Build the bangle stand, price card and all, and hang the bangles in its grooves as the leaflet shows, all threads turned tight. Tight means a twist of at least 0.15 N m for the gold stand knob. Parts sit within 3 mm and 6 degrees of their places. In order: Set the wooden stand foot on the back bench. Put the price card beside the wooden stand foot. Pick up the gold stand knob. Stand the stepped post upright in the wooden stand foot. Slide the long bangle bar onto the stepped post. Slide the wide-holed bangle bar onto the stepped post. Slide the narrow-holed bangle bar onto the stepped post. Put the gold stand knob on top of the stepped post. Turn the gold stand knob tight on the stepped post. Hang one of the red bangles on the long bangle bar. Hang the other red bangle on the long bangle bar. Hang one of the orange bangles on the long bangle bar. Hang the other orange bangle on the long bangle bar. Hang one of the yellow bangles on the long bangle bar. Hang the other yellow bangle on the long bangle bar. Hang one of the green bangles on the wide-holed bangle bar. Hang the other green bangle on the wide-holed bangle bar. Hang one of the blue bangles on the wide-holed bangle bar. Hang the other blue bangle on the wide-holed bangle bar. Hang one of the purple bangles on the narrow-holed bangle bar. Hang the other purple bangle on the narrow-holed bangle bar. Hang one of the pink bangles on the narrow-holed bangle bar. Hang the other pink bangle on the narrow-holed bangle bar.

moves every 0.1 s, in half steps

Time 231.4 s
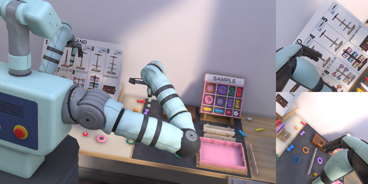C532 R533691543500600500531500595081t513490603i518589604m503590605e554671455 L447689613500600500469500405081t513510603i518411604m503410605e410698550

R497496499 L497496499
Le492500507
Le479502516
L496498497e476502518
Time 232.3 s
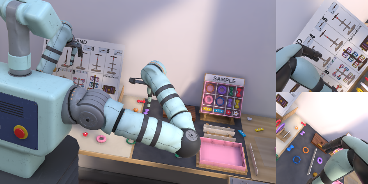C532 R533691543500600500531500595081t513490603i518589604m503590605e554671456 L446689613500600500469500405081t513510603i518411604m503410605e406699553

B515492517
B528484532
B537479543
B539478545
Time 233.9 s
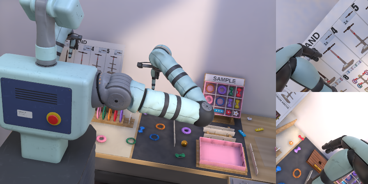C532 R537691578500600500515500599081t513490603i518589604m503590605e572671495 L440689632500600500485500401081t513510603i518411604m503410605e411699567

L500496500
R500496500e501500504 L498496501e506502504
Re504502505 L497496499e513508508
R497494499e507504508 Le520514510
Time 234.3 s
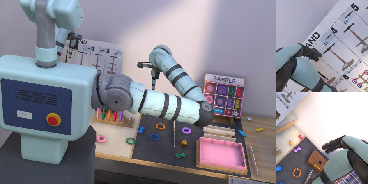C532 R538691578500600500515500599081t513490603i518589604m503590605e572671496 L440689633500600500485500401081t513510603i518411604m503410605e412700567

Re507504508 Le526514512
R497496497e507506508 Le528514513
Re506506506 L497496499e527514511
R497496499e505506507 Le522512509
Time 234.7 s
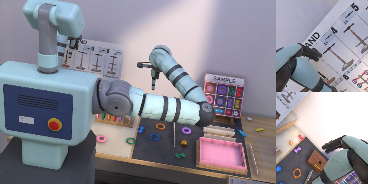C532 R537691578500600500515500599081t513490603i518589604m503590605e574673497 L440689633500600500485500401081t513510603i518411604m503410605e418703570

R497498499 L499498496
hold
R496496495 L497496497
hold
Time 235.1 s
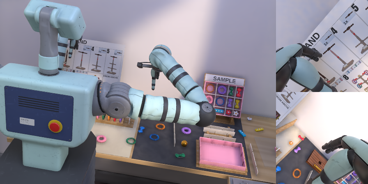C532 R537691578500600500515500599081t513490603i518589604m503590605e574673498 L440689632500600500485500401081t513510603i518411604m503410605e420704570

hold
hold
E498499
E481487
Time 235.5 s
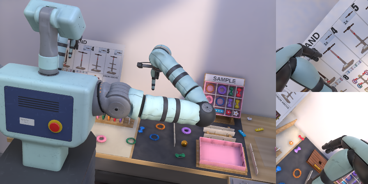C532 R537691578500600500515500599081t513490603i518589604m503590605e574673498 L440689633500600500485500401081t513510603i518411604m503410605e419704570

E453469
E426451
E415443
E427451
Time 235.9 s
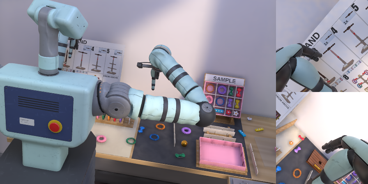C532 R537691578500600500515500599081t513490603i518589604m503590605e574673498 L440689633500600500485500401081t513510603i518411604m503410605e419704570

R499496498 E454469
hold
hold
hold
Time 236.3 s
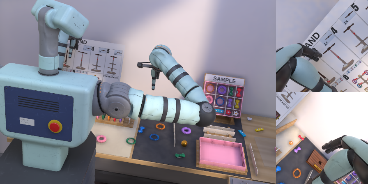C532 R537691578500600500515500599081t513490603i518589604m503590605e574673498 L440689633500600500485500401081t513510603i518411604m503410605e419704570

hold
hold
hold
R521526527t500504501i500497501m500496500
R547554558503500500500t500509501i500491501m500491500e490568527
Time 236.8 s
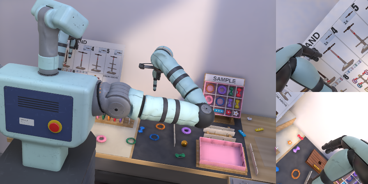C532 R541695582500600500515500599081t513492604i518587605m503587605e574675499 L440689632500600500485500401081t513510603i518411604m503410605e419704570

R555562569504498499500t500511501i500489501m500488500e484582532
R555562569t500513500i500488500m500488500e479576536
R554562568504500499500t500511500i500490500m500489500
R551562565504500499500t500510500i500494500m500496500
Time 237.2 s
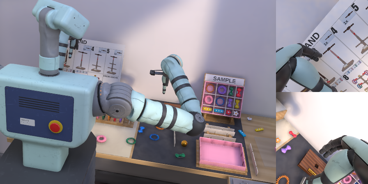C532 R552708596499600501514499599056t513505605i518573606m503574605e570691506 L440689633500600500485500401081t513510603i518411604m503410605e420704570

R552562566506500497500t500502500i500499500m500499500
R554562568506500497500t500505500i500498500m500498500
R555562569506498497500t501519497i500488499m500492499
R555562569t500499500i500499500m500498500
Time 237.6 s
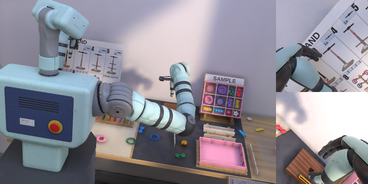C532 R566724613499600504513496599036t513519604i518565605m503568605e564700516 L440689633500600500485500401081t513510603i518411604m503410605e420704570

R554560568506500497500
R554560568507500496500
R555560569
R551562565506500497500
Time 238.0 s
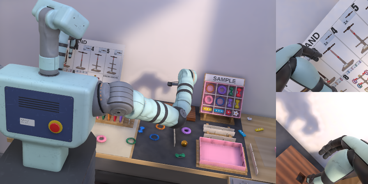C532 R579738629500600506512494599049t513509605i518570606m503570605e557702531 L440689633500600500485500401081t513510603i518411604m503410605e420704570

R534566547
R518566527504500496500
R505540511
hold
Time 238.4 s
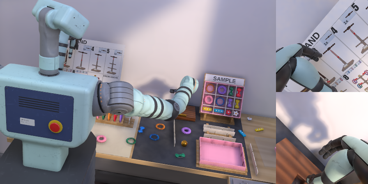C532 R583750635500600508512492599049t513509605i518570606m503570605e551702541 L440689633500600500485500401081t513510603i518411604m503410605e420704570

hold
hold
hold
hold
R497494497
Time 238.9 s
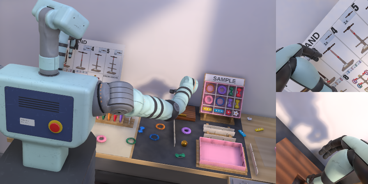C532 R583750635501600509512491599049t513509605i518570606m503570605e551702541 L440689633500600500485500401081t513510603i518411604m503410605e420704570

R496492496
hold
hold
R496494498
hold
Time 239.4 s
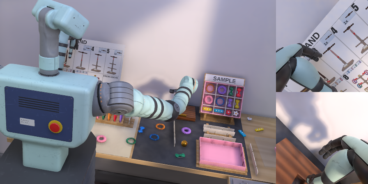C532 R582749634501600509512491599049t513509605i518570606m503570605e551702541 L440689633500600500485500401081t513510603i518411604m503410605e420704570

R497504500
R497526500
R497538500
R499536501
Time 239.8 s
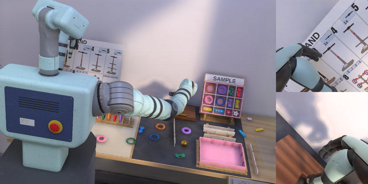C532 R582755635501600509512491599049t513509605i518570606m503570605e549702543 L440689633500600500485500401081t513510603i518411604m503410605e420704570

R497530503500500500500
R497524500
R496516498
hold
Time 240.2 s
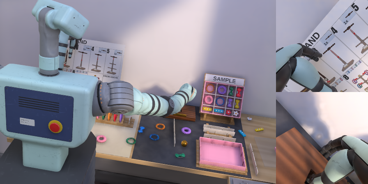C532 R582762636500600509512491599049t513509605i518570606m503570605e546701548 L440689633500600500485500401081t513510603i518411604m503410605e420704570

hold
hold
Rt500504500i500496500m500495500
Rt500505500
Ri500496500m500495500
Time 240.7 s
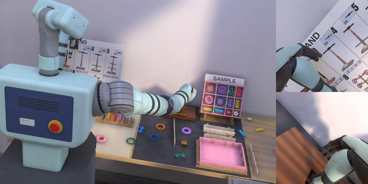C532 R582762636501600509512491599045t513509605i518567606m503567605e546701548 L440689633500600500485500401081t513510603i518411604m503410605e420704570

Rt500499500i500495500m500495500
Ri500495500m500495500
Ri500494500m500500499
Rt501512499i500494499m500497499
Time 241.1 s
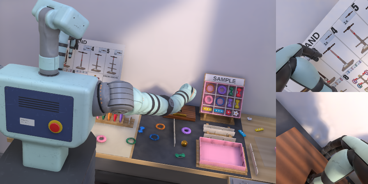C532 R582762636501600509512491599042t513509605i518564606m503564606e545701548 L440689633500600500485500401081t513510603i518411604m503410605e420704570

Rt502527495i500486497m500493498
Rt503539488i499478493m500488497
Ri499476492m500487496
Rt503538487i499474491m500485496
Rt504538487
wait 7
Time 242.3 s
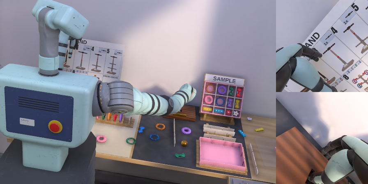C532 R582762636501600508512492599038t513512605i518562605m503563605e545701548 L440689633500600500485500401081t513510603i518411604m503410605e420704570

R496482496
R496468496
R497442497
R496418493
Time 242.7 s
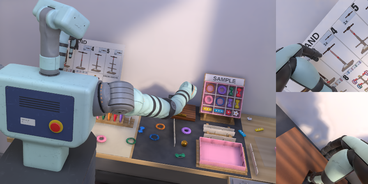C532 R583757636501600509512491599038t513511605i517562605m503562605e548702544 L440689633500600500485500401081t513510603i518411604m503410605e420704570

R492406480
R488412462
R482430437
R476448417499502501500t502539486
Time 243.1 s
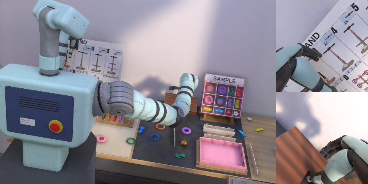C532 R580741628502600509512490599038t514511605i517562605m503562605e556704530 L440689633500600500485500401081t513510603i518411604m503410605e420704570

R475458410
R474462409497502503500
R472462407e519500416
R472462407e515496417
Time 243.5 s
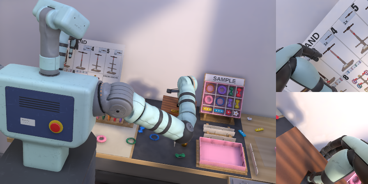C532 R575734608501600510514490599038t513511605i517562605m503562605e562705509 L440689633500600500485500401081t513510603i518411604m503410605e420704570

R475464408497502500500e515486417
R475464408e513480418
R475464408497502503500e509476420
R476466415t501539486i500476492m501487496e504476427
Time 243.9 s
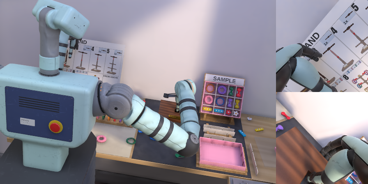C532 R570728588502600510515490598038t513511605i517562605m503562605e564703489 L440689633500600500485500401081t513510603i518411604m503410605e420704570

R484476449e504482458
R495488483497500500500e504490490
R499492499e504494504
Re504494504
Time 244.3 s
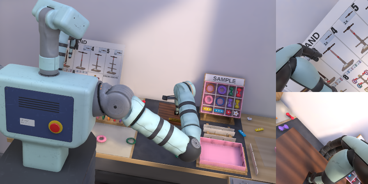C532 R568726582502600510516490598038t511511605i519562605m503563605e564701483 L440689633500600500485500401081t513510603i518411604m503410605e420704570

hold
hold
hold
Le487502510
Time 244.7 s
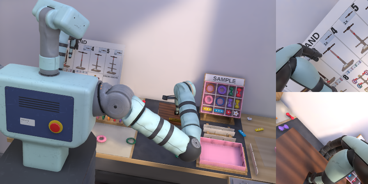C532 R568726581501600509516490598038t511511605i519562605m504563605e564701483 L440689633500600500485500401081t513510603i518411604m503410605e420704570

Rt505539486 Le474504516
Le470502518
hold
hold
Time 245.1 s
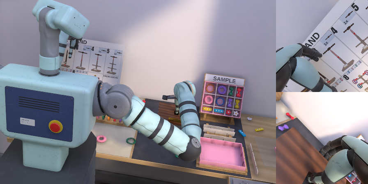C532 R568726582501600509516491598038t512511605i519562605m504563605e564701483 L440689633500600500485500401081t513510603i518411604m503410605e416705573

hold
hold
hold
hold
B492504500
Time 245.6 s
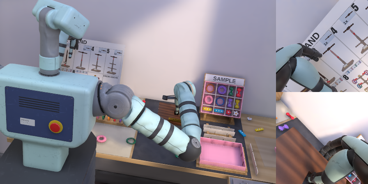C532 R568726582501600509516491598038t512511605i519562605m504563605e564701483 L440689633500600500485500401081t513510603i518411604m503410605e416705573

B479511501
B467517502
R489482486 B458522502
B454524502
